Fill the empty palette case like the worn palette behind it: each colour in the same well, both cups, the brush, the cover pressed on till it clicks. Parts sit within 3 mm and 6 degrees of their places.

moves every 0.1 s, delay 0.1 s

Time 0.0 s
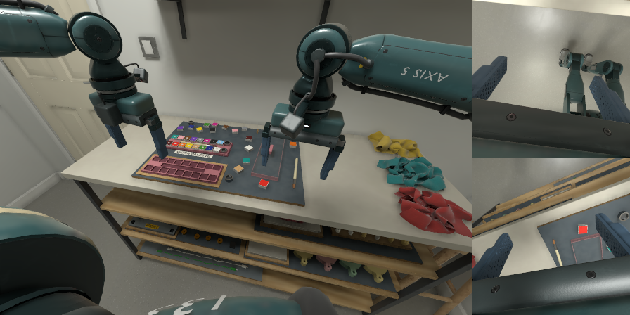C539 R532566320501600500406501535110e593519278 L446563333500600499594500465110e390502284 E520539

hold
R500498500 L500498500
R500492500e500492500 L500492500e500492500
R500484500e500484500 L500484500e500484500
R500478500e500478500 L500478500e500478500
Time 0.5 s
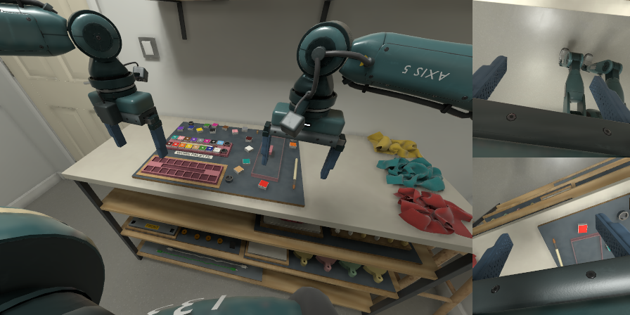C539 R532565320501600500406501535110e593520278 L446562333500600499594499466110e390503284 E520539

R500474500e499476500 L500474500e500477499
R500474500e499476500 L500474500e501477499
R500477500e500478500 L500477500e500478500
R500478500e500479500 L500479500e500478500
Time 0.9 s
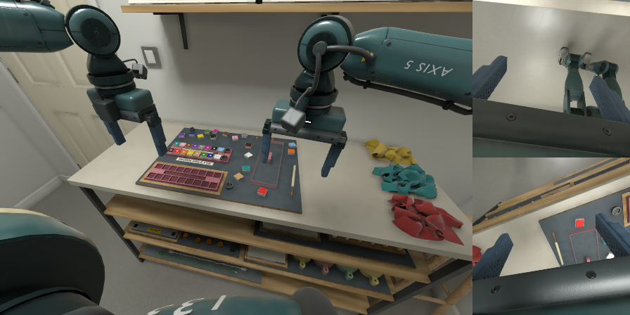C539 R532564320501600500406501535110e593519278 L446561333500600499594500466110e390502283 E520539

R500479500e500479500 L500479500e500479500
R500479500e500479500 L500479500e500479500
R500479500e500479500 L500479500e500479500
R500480500e500479500 L500480500e500479500
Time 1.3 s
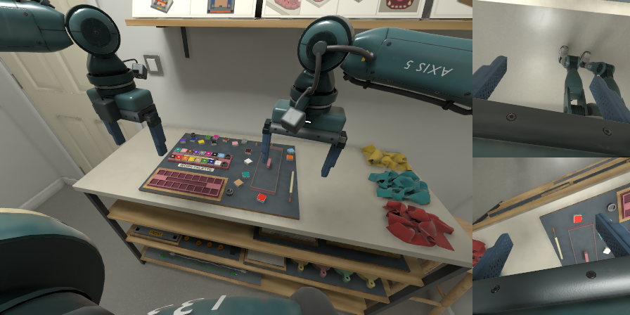C539 R532564320501600500406501535110e593520278 L446561333500600499594500466110e390502283 E520539

R500482500e500480500 L500482500e500480501
R500487500e501483501 L500487500e499482502
R500494500 L500494500
R500499500
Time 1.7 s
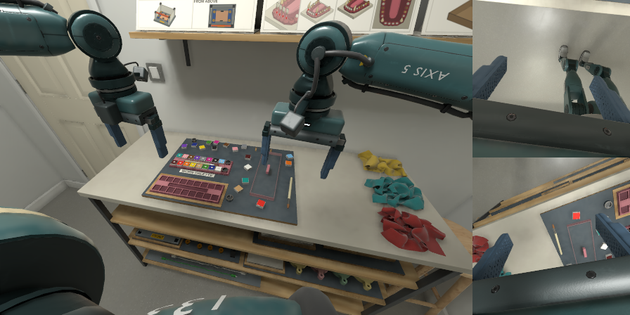C539 R532566321501600500406501535110e593520279 L446563333500600500594500465110e390502284 E520539

hold
hold
hold
hold
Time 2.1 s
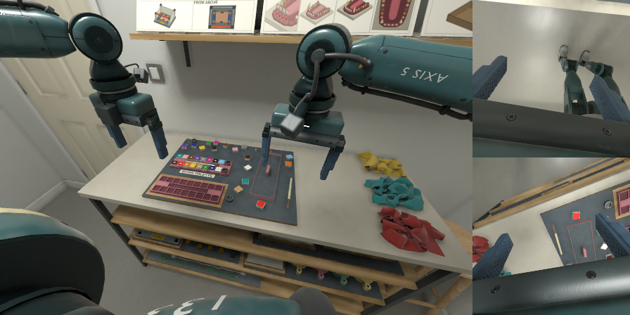C539 R532566320501600500406501535110e593519279 L446563333500600499594500466110e390502284 E520539

B501501504
B504503511
B508506520
B511509529
B514511538
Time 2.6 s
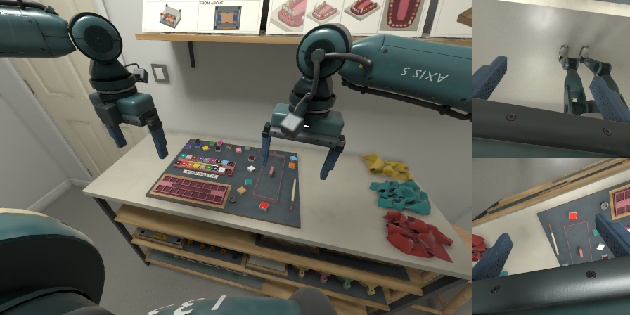C539 R532566321501600500406500535110e593519279 L446563333500600500594500466110e390502284 E520539

B516513545
B519516553
B521518560
B524520566
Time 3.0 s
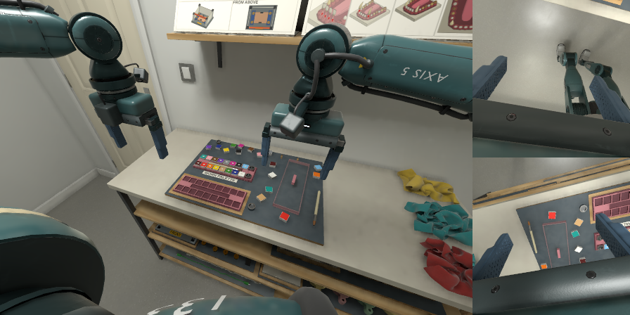C539 R532566321501600500406500535110e593519279 L446563333500600500594500466110e390502284 E520539

B525522571
B527524576
B528525580
B529525582
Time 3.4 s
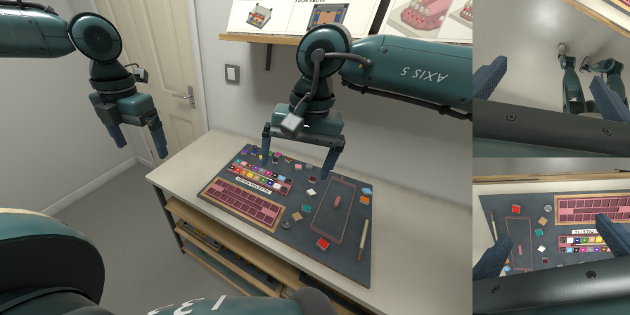C539 R532566321501600500406501535110e592519279 L446563333500600500594500466110e390502284 E520539

B529526584
B530526585
B530527585
B530526584
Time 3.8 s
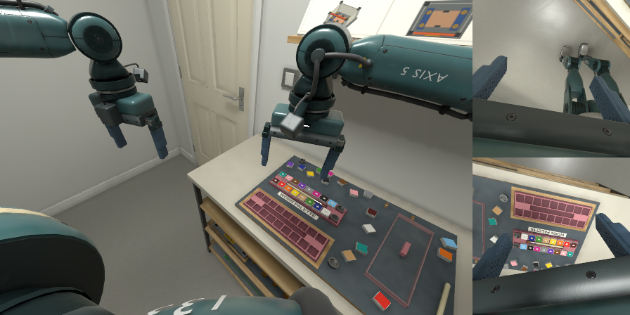C539 R532566321501600500406501535110e593519279 L446563333500600500594499466110e390502284 E520539

B529526582
B528525580
B526523576
B525522571
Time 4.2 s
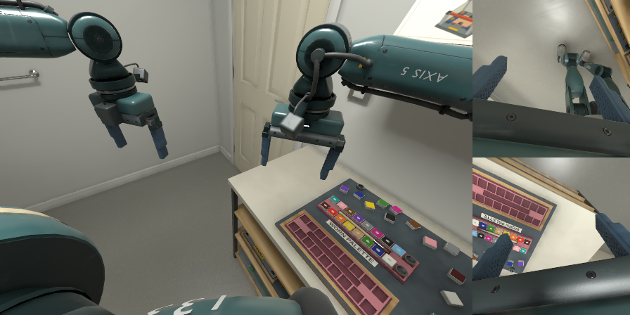C539 R532566320501600500406501535110e593519278 L446563333500600499594499466110e390502284 E520539

B523520566
B521518560
B519515553
B517513545
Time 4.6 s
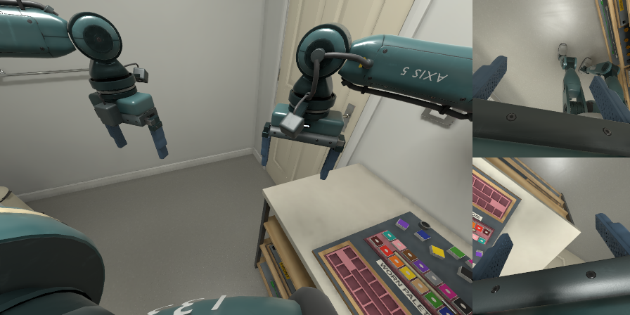C539 R532566320501600500406501535110e593519278 L446563333501600499594499466110e390502284 E520539

B514511537
B510509529
B507506520
B504503511
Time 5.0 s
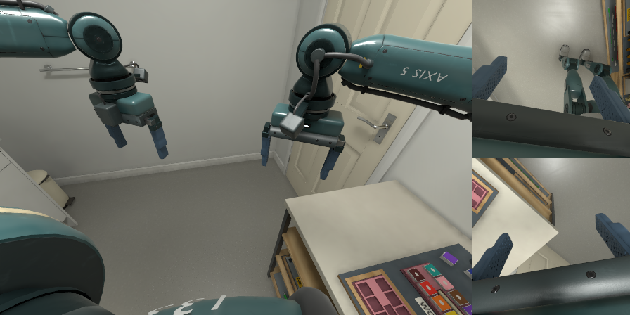C539 R532566320501600500406501535110e593519278 L446563333500600499594499466110e390502284 E520539

hold
hold
hold
hold
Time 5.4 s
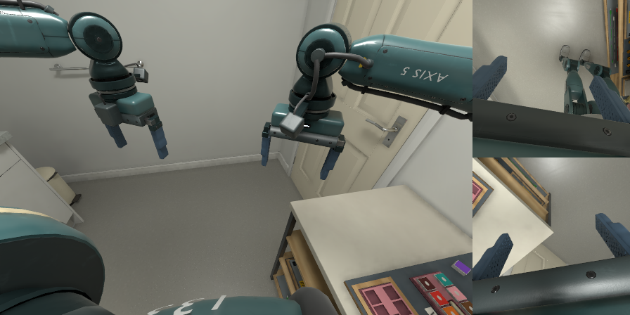C539 R532566320501600500406501535110e593519278 L446563333500600499594500466110e390502284 E520539

hold
hold
hold
E494500
E476501
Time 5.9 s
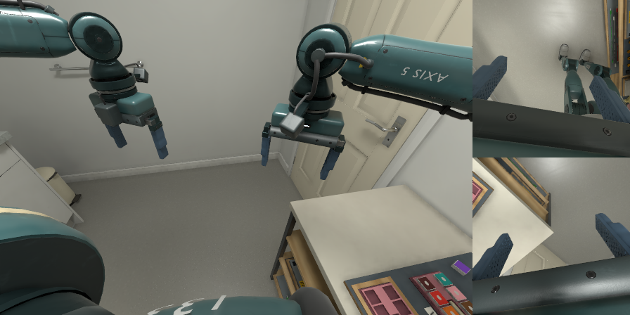C539 R532566320501600500406501535110e593519279 L446563333500600499594500466110e390502284 E520539

E447502
E413503
E383504
E360505
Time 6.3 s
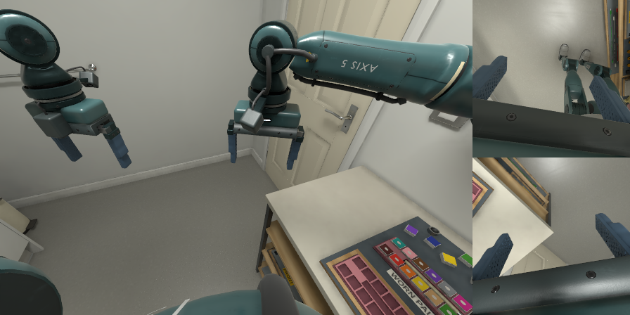C539 R510566325501600500401501512110e579519298 L423563318500600500599500488110e380502257 E507539

E348505
E347505
E358505
E380504
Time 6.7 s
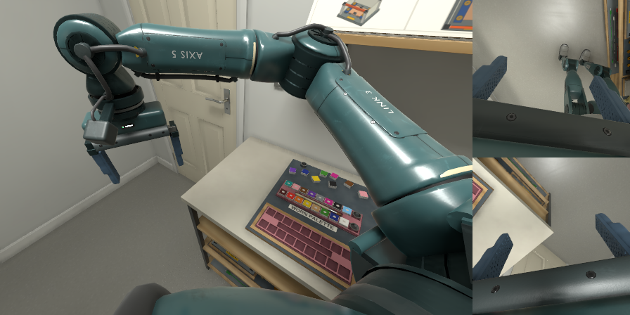C540 R451565312500600501413501451110e523519331 L385562255501600500587500549110e387501180 E471540

E411503
E446502
hold
hold
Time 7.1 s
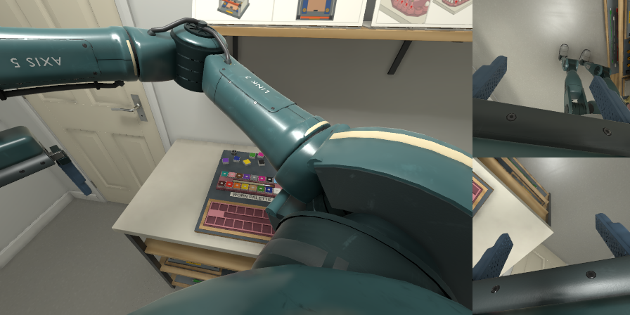C541 R424565288500600501436501423110e484518332 L384562211501600500563500577110e412501142 E450541

hold
hold
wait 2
R508506502500504500460
R517514505500508500460
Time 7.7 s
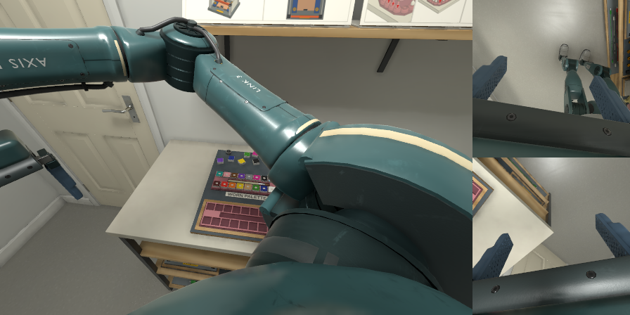C541 R423565287500600501438501422110e482518331 L384562209501600500562500579110e414501140 E448541

R528522508500511500460
R536528510500514500460
R542532512500515500460
R544533512500515500460
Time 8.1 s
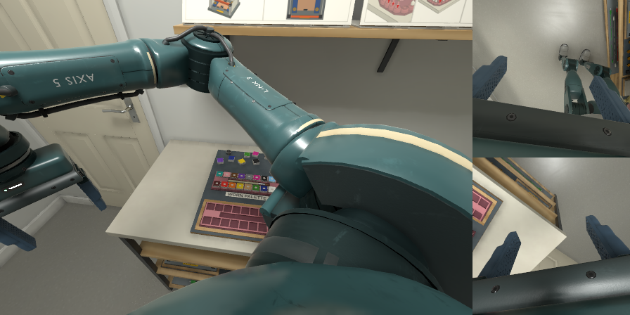C541 R434573289500600501427500432082e489522339 L384562209501600500562499579110e414501140 E448541

R545533512500515500462
R545533512500515499500
R545533514500515499500
R545533515499515499500
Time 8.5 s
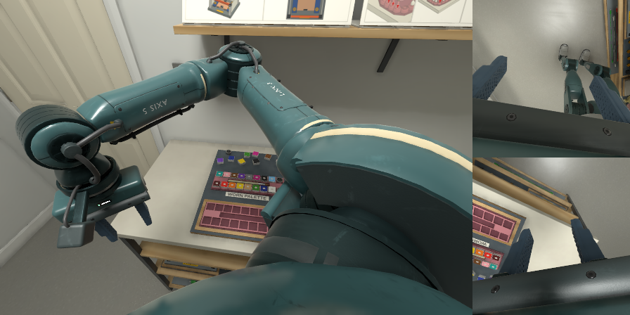C541 R452587294500600501414500449046e504528348 L384562209501600500562499579110e414501140 E448541

R543533517500515500500e546515514
R541534520500515500500e548516510
R538533524500515500500e551518506
R536533529500515499500e555517503 Le500499500
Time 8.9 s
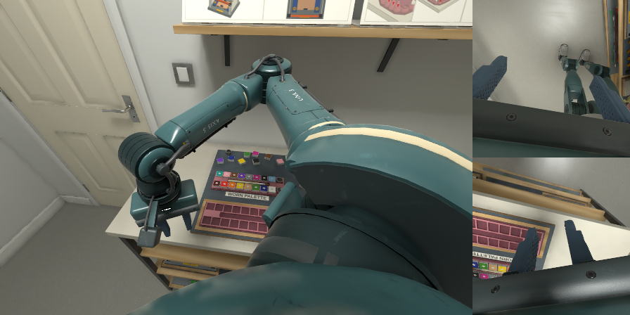C541 R471601301500600500405500470035e523535354 L384562209501600500562499579110e414501140 E448541

R535531533500515499500e558513499
R536528535500515500500
R539524534500515500500
R542521532500515500500
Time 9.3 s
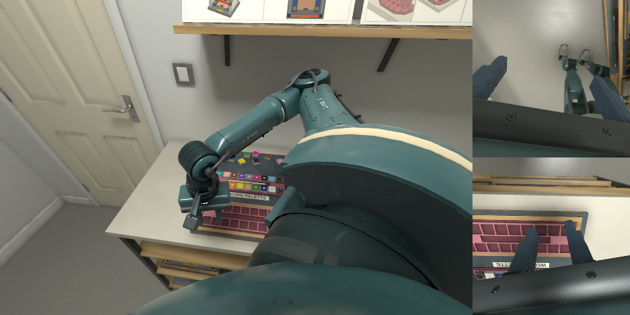C541 R486614314500600500400500491035e547541353 L384561208501600500562499579110e414501140 E448541

R545519528501515500500
R548518524501515500500
R552516518500515500500
R554515513500515500500
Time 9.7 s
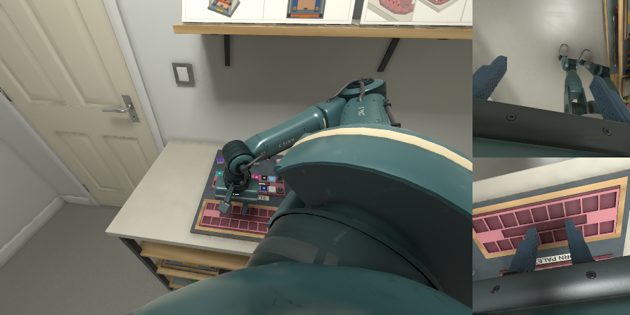C541 R505622326500600500401500513035e574543343 L384561209501600500562499579110e414501140 E448541

R555514507500515500500
R555514502501515499500
R554513493500515499500e538489450
R552512486500515500500e531489448
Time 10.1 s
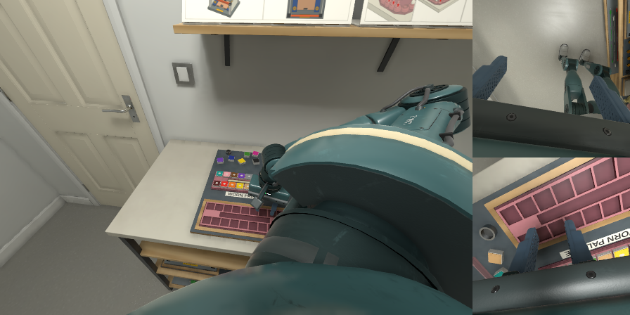C541 R528628329500600500406500535035e594539324 L384561209501600500562499579110e414501140 E448541

R546511481500515500500e524488452
R541510480500515499500
R532507487500513500500
R524504494500510500500
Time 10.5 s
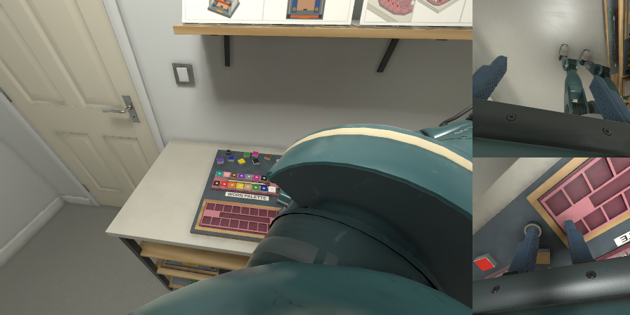C541 R547633322500600500416500554035e605534304 L384562208501600500562500579110e414501140 E448541

R514502499
hold
hold
hold
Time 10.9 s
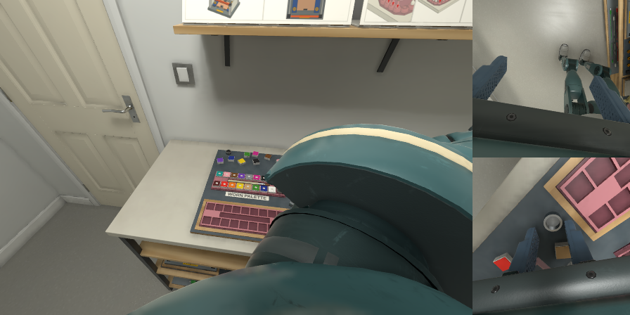C541 R554634321500600500421500561035e607531298 L384562209501600500562500579110e414501140 E448541

R500510501
R500520503e498513512
R500521503
R500515501500501500464
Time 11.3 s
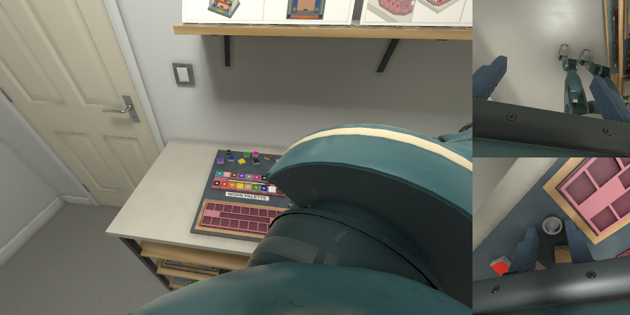C541 R554639321500600500421500561035e606534301 L384562209501600500562500579110e414501140 E448541

hold
R500502500
hold
R500499500
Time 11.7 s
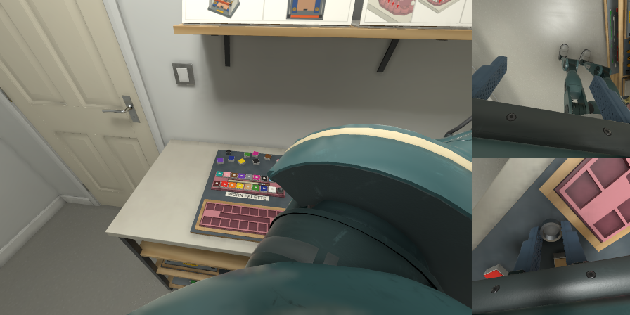C541 R554642321500600500422500562026e606536303 L384562209501600500562500579110e414501140 E448541

R499492500
R498484500
R496485500500505499500
R494491499499510499500e502503496
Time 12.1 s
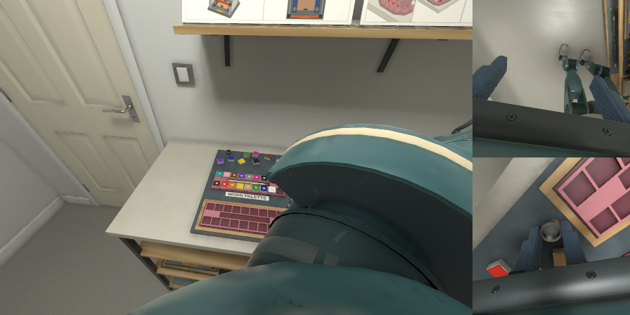C541 R554638321500600500422500562026e606534302 L384562209501600500562500579110e414501140 E448541

R490493500498517499500e501510499
R488492499498522498500e499512503
R486494499498528497500e498516507
R486497499497532496500e494513517
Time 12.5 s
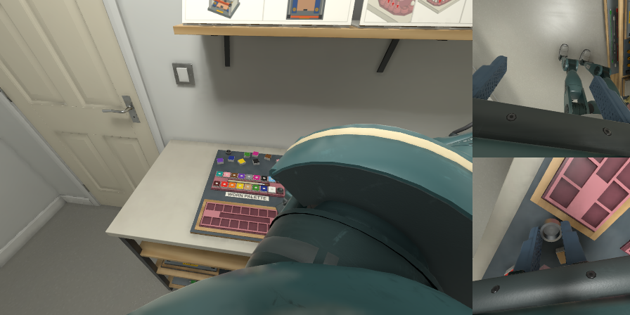C541 R549635321502600497442504581026e606538301 L384562209501600500562500579110e414501140 E448541

R485499500497534496500e487501529
R485500500498534495500e483494536
R485501499499531495500e483494534
R487500498499526496500e484496527
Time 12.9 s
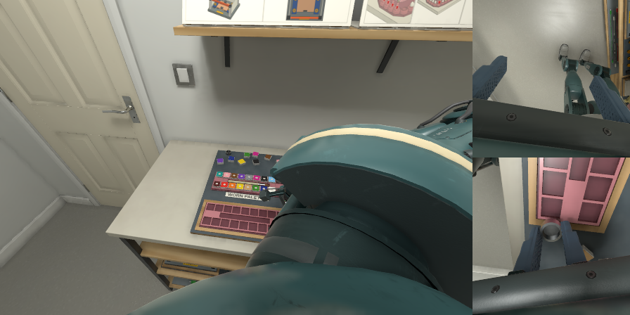C541 R543635321506599492487509599026e602539312 L384562208501600500562500579110e414501140 E448541

R490499498499520497500
R493500499499515498500
R496501500500508499500
hold
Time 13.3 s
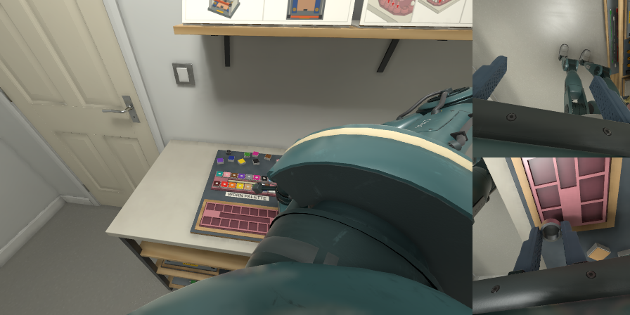C541 R539635320508599489514510599026e597539320 L384562209501600500562500579110e414501140 E448541

hold
hold
R501508501
R502515501500499499500e489497515
R501514501
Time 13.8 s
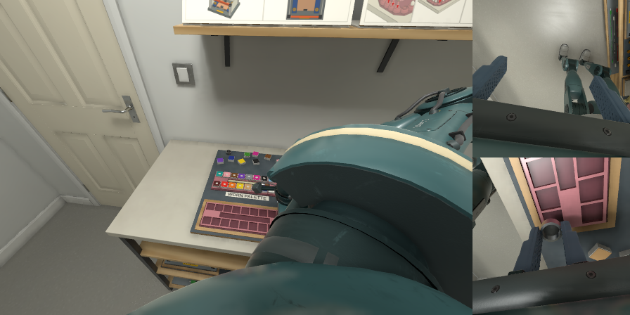C541 R539636321508599489514509598026e596539321 L384562209501600500562500579110e414501140 E448541

R500508500
R499503501501500501500
R499502502503500502500
R500503501507500505500
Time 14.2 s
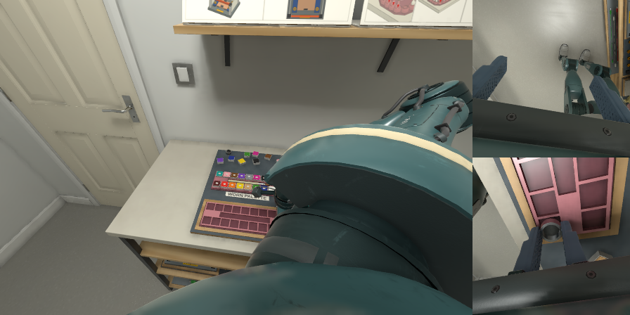C541 R540640321508599490514509599026e593538326 L384562209501600500562500579110e414501140 E448541

R501505499509500507500e506491493
R501503498507500506500e502492496
R500501499
R500500500500500500500
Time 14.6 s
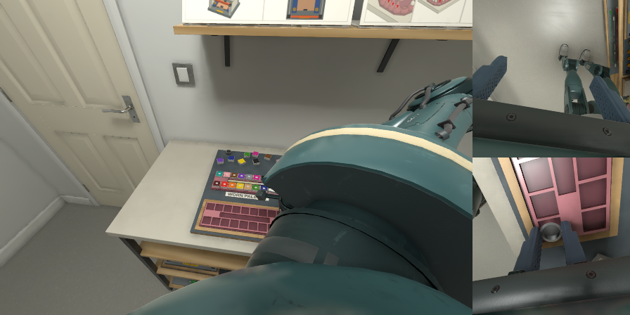C541 R540641321501600500513500599026e595536324 L384562209501600500562500579110e414501140 E448541

R500500500
hold
R500500500500500500510
R500500500500500500509
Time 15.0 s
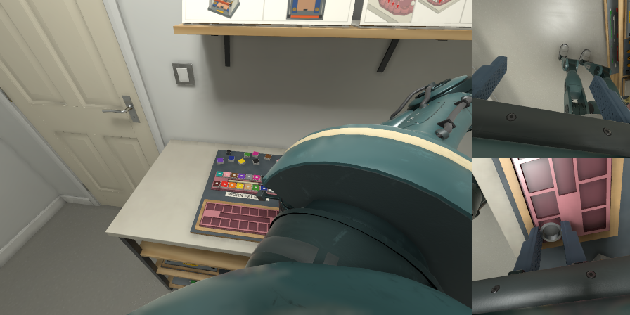C541 R540641321501600500513500599026e594536324 L384562209501600500562500579110e414501140 E448541

hold
hold
R500499500
R500493501
R499487503
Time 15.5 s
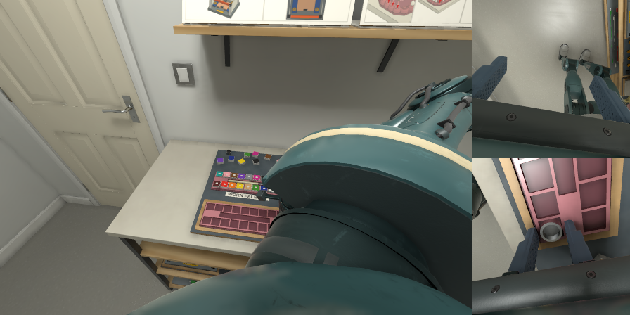C541 R540641321500600500513500599035e595536324 L384562209501600500562500579110e414501140 E448541

R494486512500502500500
R488490523501504501500
R482495536501506502500
R479499545501506502500
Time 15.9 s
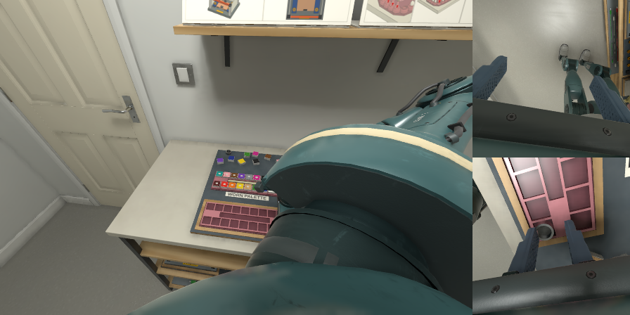C541 R537636326500600501516499599035e596535322 L384562209501600500562500579110e414501140 E448541

R477500549501507502500
R476499549502507502500
R475499549502507502500
R476500549501507502500
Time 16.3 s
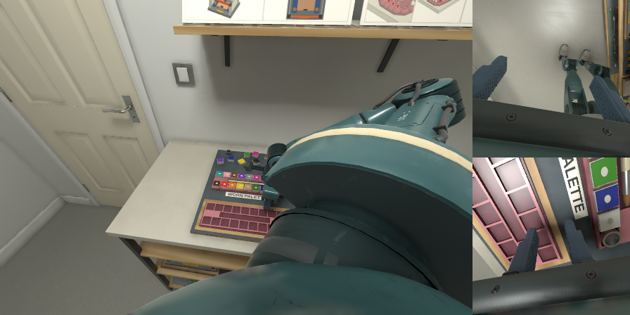C541 R528636345497600502526499597035e589539330 L384562208501600500562500579110e414501140 E448541

R476500549501507503500
R477499549502507503500
R477499549502507502500
R476499549502507502500
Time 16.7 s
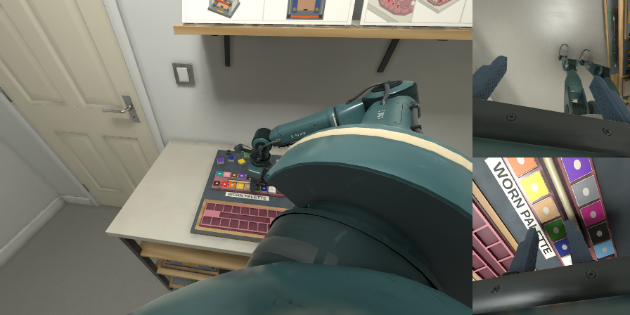C541 R518636366494600504535498593035e580542339 L384562209501600500562500579110e414501140 E448541

R476500548501507502500
R477500548501507503500e467503519
R476500549502507503500e465504516
R476498550502507503500e463507515
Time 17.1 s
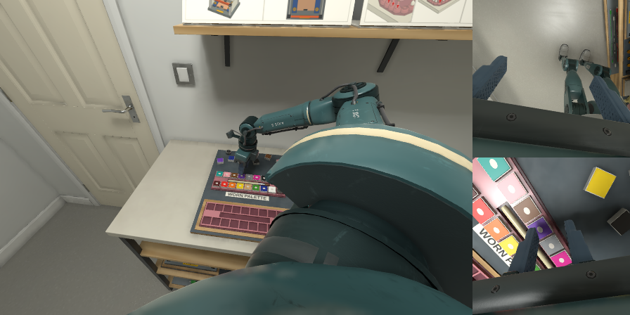C541 R508636386492600505545499589035e567545346 L384562209501600500562500579110e414501140 E448541

R477501548501507502500e459510513
R477500549501507502500e454510511
R479501545501507502500
R482501540501507502500
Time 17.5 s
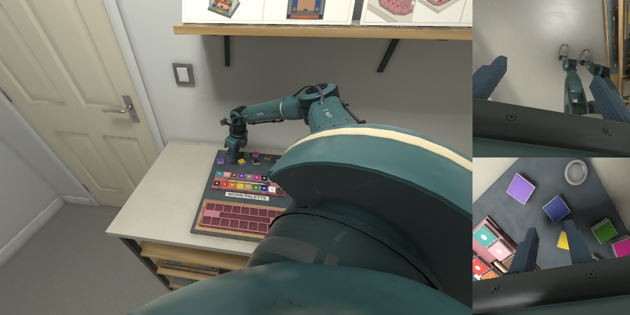C541 R498636407489599508554499584035e549549352 L384562209500600500562500579110e414501140 E448541

R486501531502506502500
R490500522501505502500
R496501511
R499501504
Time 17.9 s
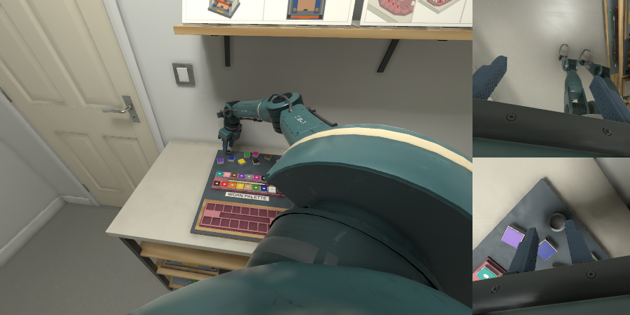C541 R492636421486599510561500579035e532555353 L384562209501600500562500579110e414501140 E448541

hold
hold
hold
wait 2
R501500499
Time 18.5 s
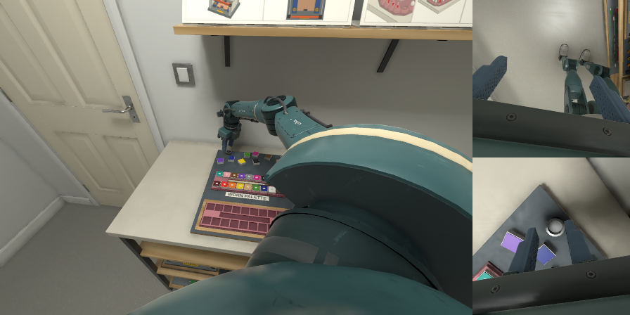C541 R491636422486599510562500579035e530556353 L384562209501600500562500579110e414501140 E448541

hold
hold
hold
R503509501
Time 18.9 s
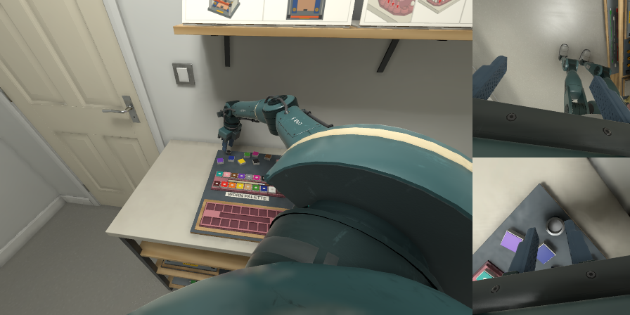C541 R492636421486599510562500579035e530556353 L384562209501600500562500579110e414501140 E448541

R505517501
R504519501
R501513501501500500500
hold
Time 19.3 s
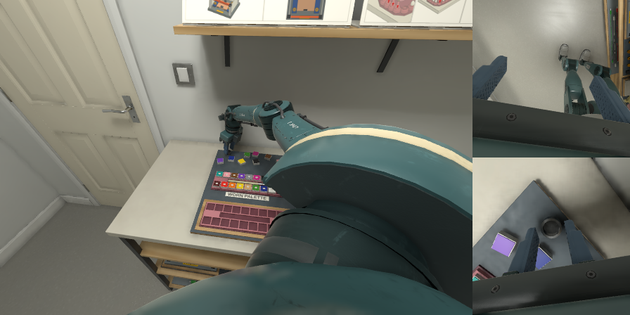C541 R493641422486599510562501579035e528559352 L384562208501600500562500579110e414501140 E448541

R500501500
hold
R500500500500500500465
hold
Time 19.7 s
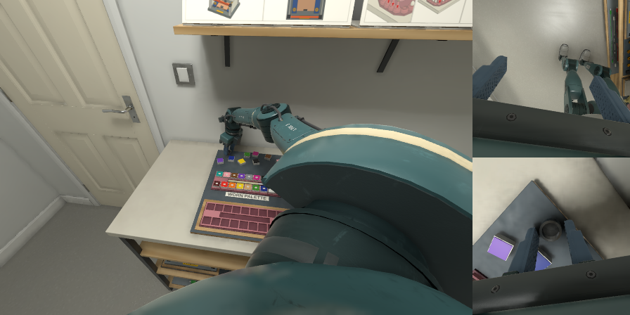C541 R493643422486598511561500579035e527560352 L384562209501600500562500579110e414501140 E448541

hold
hold
R500499500
R500491500
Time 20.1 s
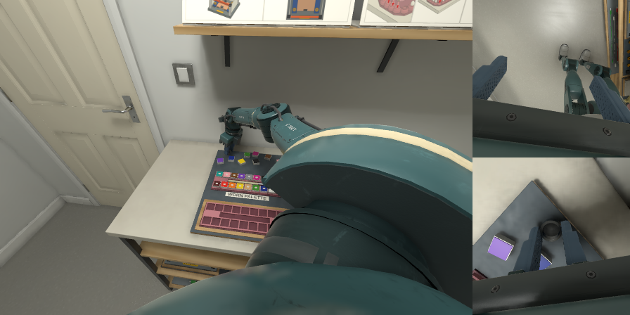C541 R493643422486598511561500579027e527560352 L384562209501600500562500579110e414501140 E448541

R502483498
R506480490499498500500
R512483479499496499500
R519489467498494499500
